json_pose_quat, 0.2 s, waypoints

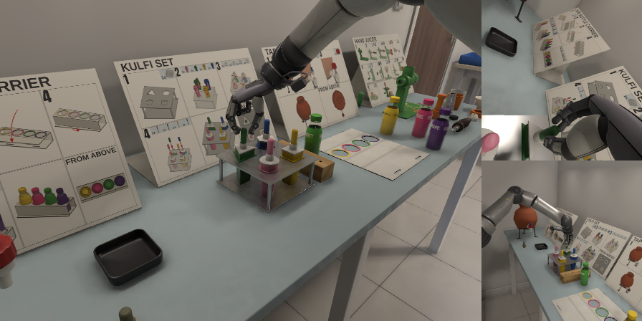R 557 -339 142, 4 2 -100, 97 24 5, 17, tips 13 24 105, 20 54 105, 6 53 105, -9 36 48. Base. Camera 382 286 399, 25 -85 -46, -96 -29 2
{"arm": {"position": [0.557, -0.339, 0.142], "rotation": [0.009, 0.617, 0.787, 0.021], "gripper": 0.017, "thumb": [0.013, 0.024, 0.105], "index": [0.020, 0.054, 0.105], "middle": [0.006, 0.053, 0.105], "ring": [-0.009, 0.036, 0.048]}, "base": [0.000, 0.000, 0.000]}

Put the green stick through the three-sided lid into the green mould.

{"arm": {"position": [0.551, -0.336, 0.192], "rotation": [0.007, 0.617, 0.787, 0.017], "gripper": 0.030, "thumb": [0.013, 0.019, 0.105], "index": [0.020, 0.061, 0.105], "middle": [0.006, 0.061, 0.105], "ring": [-0.009, 0.035, 0.051]}}
